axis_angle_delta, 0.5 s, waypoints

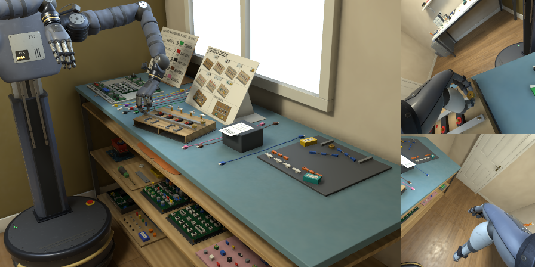R 435 73 1168, 0 0 -100, 100 0 0, 96, tips 15 -12 123, 21 106 124, 4 106 125, -13 107 122, -28 104 102. L 298 416 863, 0 0 -100, -28 96 0, 14, tips 15 -32 124, 24 -61 125, 6 -60 125, -9 -40 60, -21 -39 55. Base. Camera 2042 -324 1544, -79 46 -40, 52 85 -5

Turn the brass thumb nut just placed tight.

right position: 0.0 0.0 0.0; thumb: 0.0 0.0 0.0
left position: -0.1 0.0 0.0; rotation: 0.00 0.00 -1.00 57.8; gripper: 0.0; thumb: 0.1 -1.7 -0.6; index: -0.1 0.9 -0.3; middle: 0.0 0.9 -0.4; ring: -0.1 -0.1 -0.3; little: 0.0 -0.1 -0.3
base: -0.1 0.0 0.0
